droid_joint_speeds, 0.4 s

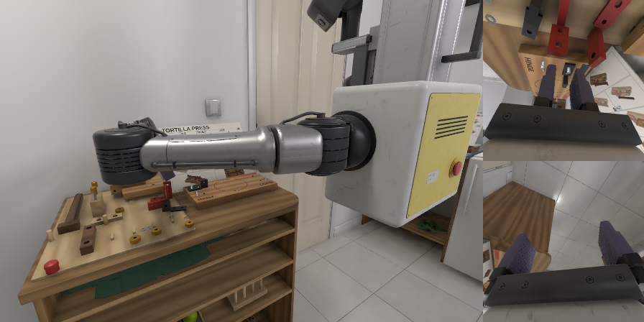R joints 118 75 -94 119 -72 107 -78, 388 -384 268, 0 0 -100, -82 -57 0, 94. L joints 89 68 -87 86 110 -86 -74, 526 441 122, -1 -36 -93, 100 -2 0, 24. Torso joints 271. Base. Camera -252 589 367, 83 -49 -26, -51 -86 -2

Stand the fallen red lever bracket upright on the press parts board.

[0.00, 0.00, 0.00, 0.00, 0.00, 0.00, 0.00, 0.00, -0.28, 0.08, 0.06, -0.46, 0.33, 0.00, -0.63, 0.75, 0.001, 0.000, 0.000, 0.000]
